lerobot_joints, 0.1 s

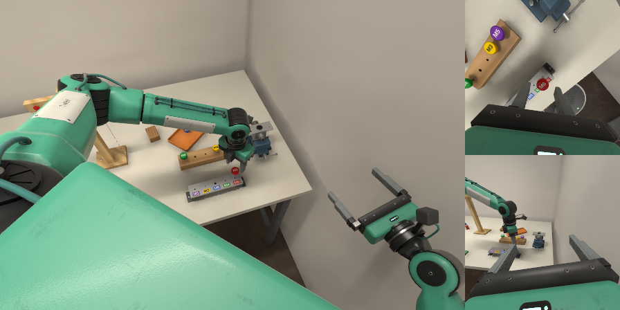R joints -4 21 -17 124 62 -39 128, 505 -70 340, 60 78 -16, 79 -57 23, 110. L joints 58 47 -90 95 64 -69 -135, 539 270 129, 1 0 -100, -14 -99 -1, 50. Torso joints 871. Camera 118 38 853, 51 29 -81, 50 -86 0
{"right_j1.pos": -4.4, "right_j2.pos": 20.9, "right_j3.pos": -17.0, "right_j4.pos": 123.6, "right_j5.pos": 61.5, "right_j6.pos": -39.1, "right_j7.pos": 128.1, "right_grip.pos": 100, "left_j1.pos": 57.7, "left_j2.pos": 47.2, "left_j3.pos": -89.9, "left_j4.pos": 95.1, "left_j5.pos": 64.3, "left_j6.pos": -69.1, "left_j7.pos": -135.1, "left_grip.pos": 46, "t1.pos": 871.4}

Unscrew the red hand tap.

{"right_j1.pos": -4.3, "right_j2.pos": 20.9, "right_j3.pos": -17.0, "right_j4.pos": 123.6, "right_j5.pos": 61.5, "right_j6.pos": -39.1, "right_j7.pos": 128.1, "right_grip.pos": 100, "left_j1.pos": 56.7, "left_j2.pos": 46.5, "left_j3.pos": -90.1, "left_j4.pos": 93.7, "left_j5.pos": 63.7, "left_j6.pos": -67.9, "left_j7.pos": -135.4, "left_grip.pos": 40, "t1.pos": 871.3}
